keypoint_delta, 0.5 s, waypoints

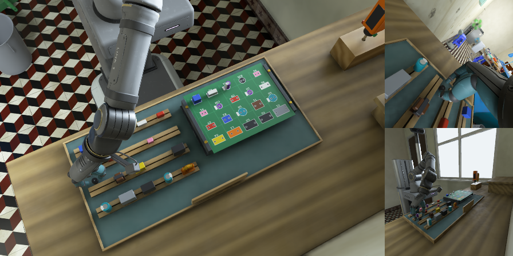R -226 756 183, 1 100 -2, -88 0 -47, 12, tips 13 22 105, 13 57 106, 5 36 62. Base. Camera 796, 0 92 38, 100 -1 0

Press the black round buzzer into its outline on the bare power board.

R500512500489499495511499506t500509500i501489500m500500500 B500500500
